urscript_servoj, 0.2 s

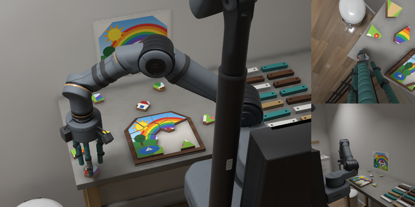R joints 0 -73 46 79 -17 64 -25, 345 423 823, 0 0 -100, 99 -17 0, 52. Torso joints 674. Base. Camera -728 488 1947, 74 -19 -64, -27 -96 -2
servoj([0.0069, -1.2821, 0.8105, 1.3757, -0.2999, 1.1201, -0.4338])
rq_move(152)
set_torso([0.674])
set_base([0.000, 0.000, 0.0000])

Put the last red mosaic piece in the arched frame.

servoj([0.0099, -1.2861, 0.8235, 1.3770, -0.2943, 1.1022, -0.4282])
